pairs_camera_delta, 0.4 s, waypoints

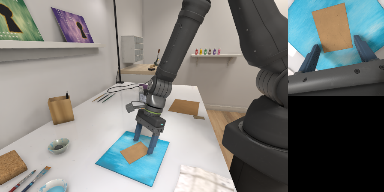R -4 181 511, -27 95 13, -60 -27 75, 78. Camera 1116, -1 -94 -34

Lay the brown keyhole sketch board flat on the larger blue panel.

position x=+1 y=-9 z=-3 rotation rx=+0.0 ry=+0.0 rz=+0.1 grip=+4
